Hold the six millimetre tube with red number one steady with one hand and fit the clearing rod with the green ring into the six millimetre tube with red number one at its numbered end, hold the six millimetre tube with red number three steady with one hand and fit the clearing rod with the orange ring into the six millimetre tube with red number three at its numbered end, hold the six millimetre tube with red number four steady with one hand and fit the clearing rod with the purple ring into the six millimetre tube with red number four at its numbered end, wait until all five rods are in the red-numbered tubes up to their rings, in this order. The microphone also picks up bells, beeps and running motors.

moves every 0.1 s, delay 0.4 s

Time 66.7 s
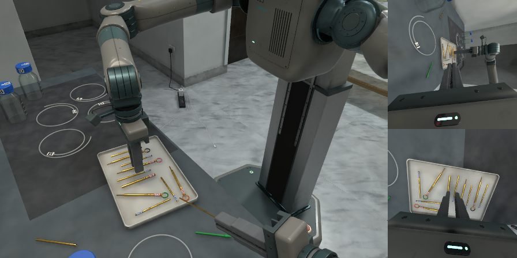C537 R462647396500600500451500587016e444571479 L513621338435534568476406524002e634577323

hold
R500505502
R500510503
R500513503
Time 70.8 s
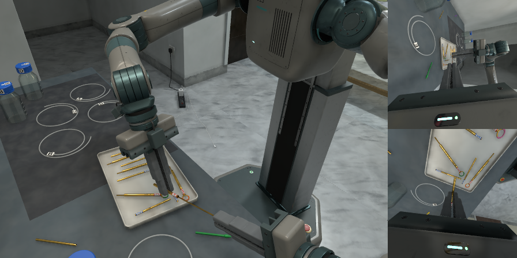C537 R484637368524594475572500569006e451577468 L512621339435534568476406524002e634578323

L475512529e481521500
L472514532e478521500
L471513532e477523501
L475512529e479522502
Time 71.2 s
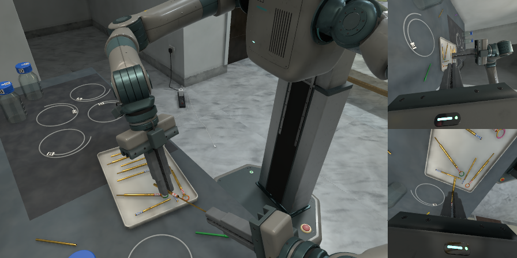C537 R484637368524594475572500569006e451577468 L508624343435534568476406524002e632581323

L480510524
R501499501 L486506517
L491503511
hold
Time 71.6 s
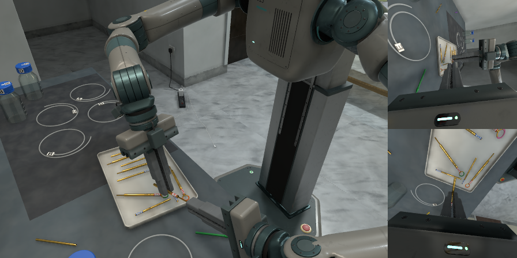C537 R484637368524594475572500569006e451577468 L498629354435534568476406524002e625588323

L499500503
hold
hold
hold
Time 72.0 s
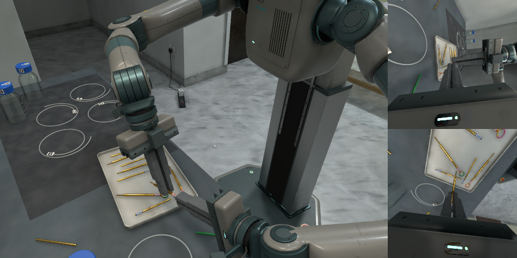C537 R484637368524594475572500569006e451577468 L493632359435534568476406524002e620593323

L500499501500500500521
hold
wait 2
L501499502
hold
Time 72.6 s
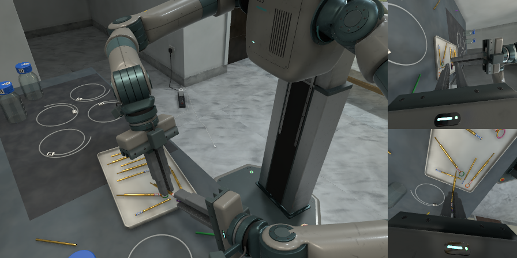C537 R484637368524594475572500569006e451577468 L492632359435534568476406524024e620594323

R499499503 L502499501
R491499511 L505497496
R483500520500498501500 L509495492
R477502529502487503500 L513493488
R477504533505473505500 L515492487499500500500
R480505531506462508500 L514493487
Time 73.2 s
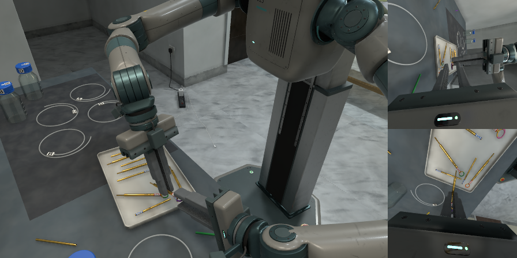C537 R484637368524594475572500569006e451577468 L493632359435534568476406524023e620594323

R483505526506457510500 L513494489
R485505522505455512500 L508496493
R485505521503454512500 L504497498
R484504521501454513500
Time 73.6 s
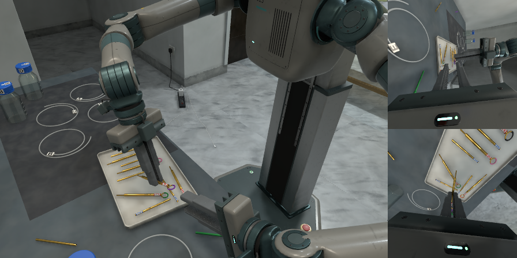C537 R476638378524596483556501583006e448576474 L497630355435534568476406525023e623591323

R483505521499455512500
R482512522498458511500
R482520522498464509500
R487528516498477506500
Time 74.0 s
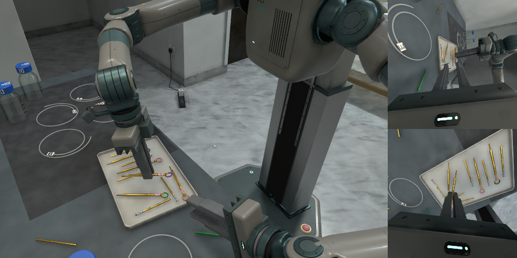C537 R470640385515599499503501600006e448572471 L500629352435534568476406525023e626588323

R493531509
R499525503
R500517502
hold
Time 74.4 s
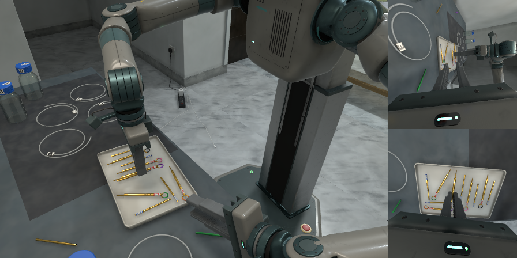C537 R464646393501600500455500589006e446570475 L500629352435534568476406525023e626588323

R501502501500500500514
R500499501500500500508
hold
hold
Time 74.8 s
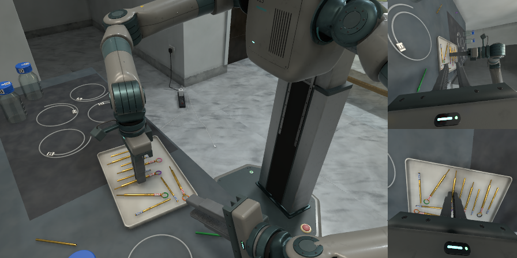C537 R463655394500600500451500587006e446575477 L500629352435534568476406525023e626588323

R501499501
hold
hold
R501493501
R500486501
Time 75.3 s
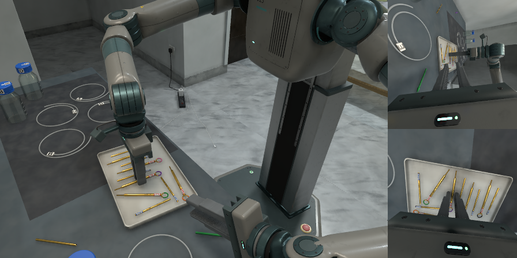C537 R463655394500600500451500587014e446575477 L500629352435534568476406525023e626588323

R500475501
R500467502
R500460502
R500458502
R501458501
R501462501500500500540
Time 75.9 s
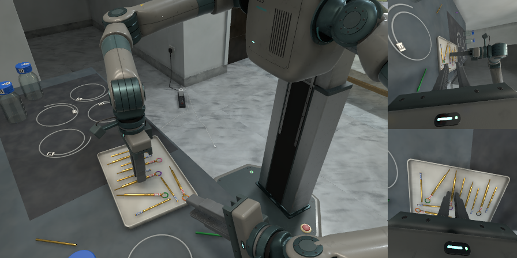C537 R463651394500600500450500587014e445573477 L500629352435534568476406525023e626588323

R501469501500500500540
R500477502500500500532
R501487502
hold
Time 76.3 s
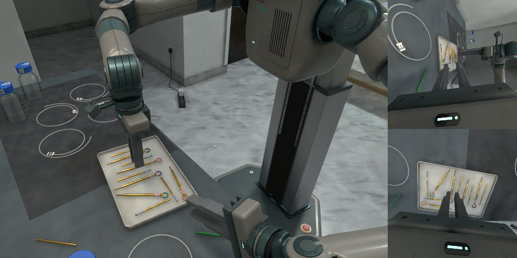C537 R462636394500600500451500587014e444565477 L500629352435534568476406525023e626588323

hold
hold
R500499501
hold
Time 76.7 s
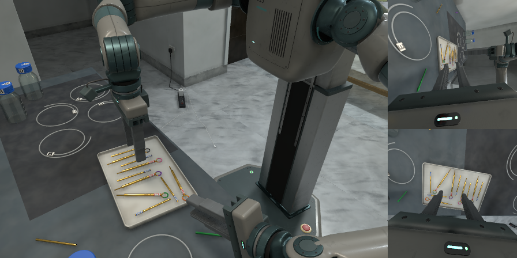C537 R463628394500600500451500587060e443559477 L500629352435534568476406525023e626588323

hold
hold
hold
hold
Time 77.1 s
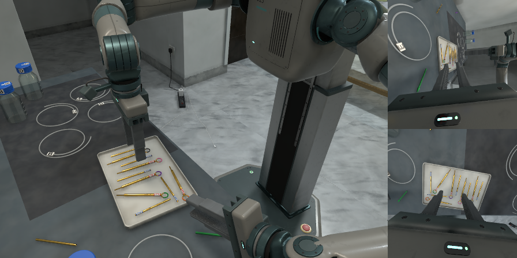C537 R463627394500600500451500587060e444559477 L500629352435534568476406525023e626588323

hold
hold
hold
hold
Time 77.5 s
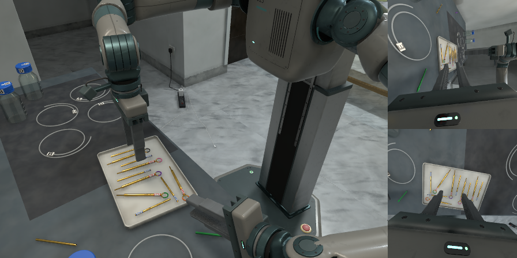C537 R463627394500600500451500587060e444559477 L500629352435534568476406525023e626588323

hold
hold
hold
hold
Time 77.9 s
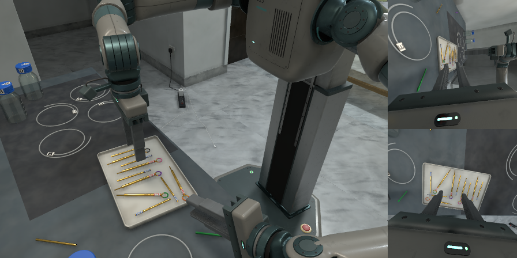C537 R463627394500600500451500587060e444559477 L500629352435534568476406525023e626588323

hold
hold
hold
hold
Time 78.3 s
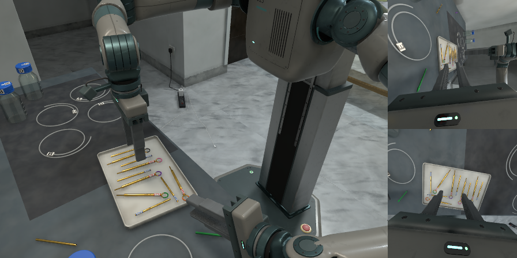C537 R463627394500600500451500587060e444559477 L500629352435534568476406525023e626588323

done
